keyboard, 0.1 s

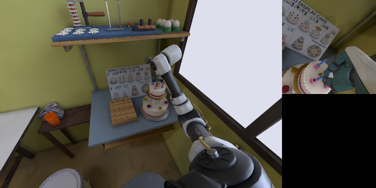R 103 356 575, -1 100 7, -13 -7 99, 0, tips 15 36 124, 16 54 126, 6 44 67, -10 41 59, -21 41 54. Base. Head -32 40. Camera 699, 0 65 76, 100 0 0

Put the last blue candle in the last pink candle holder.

> d1 f1 s1
